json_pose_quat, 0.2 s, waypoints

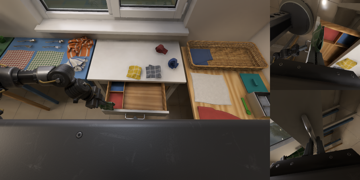R 274 -1 712, 84 50 -22, -26 1 -97, 12. L 332 190 899, 0 -35 -94, 100 0 0, 3. Base. Head 0 64. Camera 112 0 1536, 43 0 -90, 0 -100 0
{"right": {"position": [0.274, -0.001, 0.712], "rotation": [0.563, -0.652, 0.431, -0.269], "gripper": 0.012}, "left": {"position": [0.332, 0.190, 0.899], "rotation": [0.123, 0.694, 0.698, -0.126], "gripper": 0.003}, "base": [0.000, 0.000, 0.000], "head": [0.001, 1.121]}

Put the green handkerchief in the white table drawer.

{"right": {"position": [0.266, -0.001, 0.712], "gripper": 0.007}, "left": {"gripper": 0.004}}
